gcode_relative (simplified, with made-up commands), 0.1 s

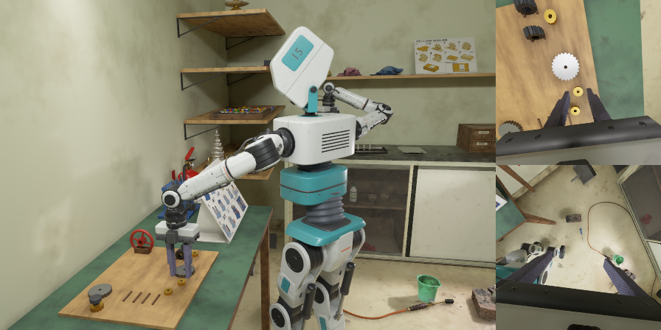R 300 -400 339, 0 0 -100, 0 -100 0, 128. L 24 648 56, 0 -1 -100, -81 -59 1, 42. Base. Camera -910 1092 659, 77 -60 -24, -62 -79 -2

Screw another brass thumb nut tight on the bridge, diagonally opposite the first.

T2 G91 G1 X-0.2 Y0.5 Z-8.9
